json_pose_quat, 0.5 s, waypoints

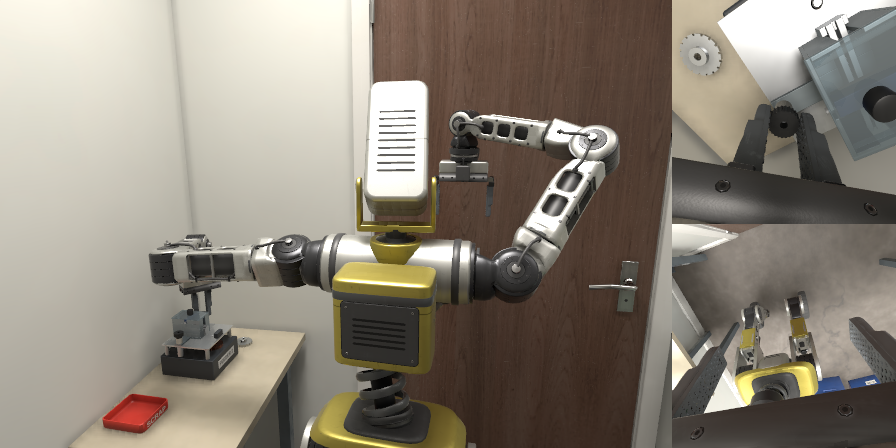R 322 -114 466, 0 0 -100, 0 -100 0, 110. L 293 625 135, 0 0 -100, -77 64 0, 25. Base. Camera -868 -159 707, 93 29 -23, 29 -96 -2
{"right": {"position": [0.322, -0.114, 0.466], "rotation": [0.001, -1.000, 0.000, 0.000], "gripper": 0.110}, "left": {"position": [0.293, 0.625, 0.135], "rotation": [0.002, -0.425, 0.905, 0.002], "gripper": 0.025}, "base": [0.000, 0.000, 0.000]}

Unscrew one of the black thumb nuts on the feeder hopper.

{"right": {"position": [0.322, -0.113, 0.465]}, "left": {"rotation": [0.000, -0.837, 0.547, 0.001], "gripper": 0.000}}
